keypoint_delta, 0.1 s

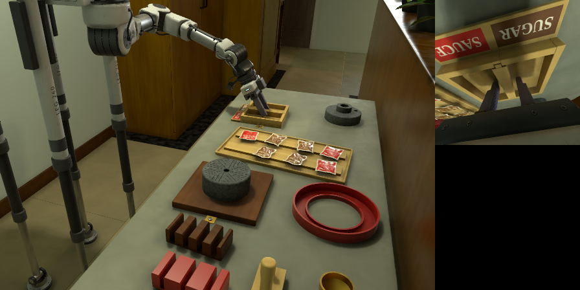R 179 497 1208, 50 85 -17, 33 -1 95, 36. Base. Camera 522, 1 47 88, 100 -2 0

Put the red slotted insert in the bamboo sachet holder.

R500487500 B500500500
